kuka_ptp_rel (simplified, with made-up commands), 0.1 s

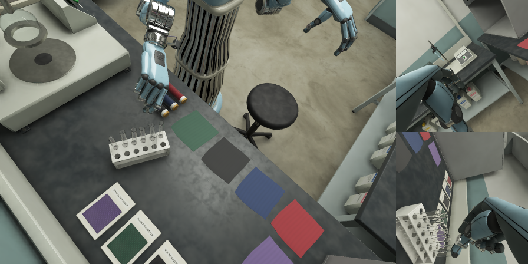R joints -18 21 49 129 13 -69 -22, 256 -614 210, -21 -57 -80, 90 -43 7, 13, tips 17 63 127, 16 115 127, 7 70 81, -10 63 72, -20 61 63. L joints 37 -13 -18 120 -23 -110 17, 500 -14 298, 0 0 -100, -100 0 0, 108, tips 16 -23 126, 25 -155 127, 6 -155 127, -11 -156 122, -28 -156 103. Torso joints 492. Camera 565 -813 754, -21 40 -89, 71 69 14

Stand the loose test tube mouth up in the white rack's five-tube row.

END
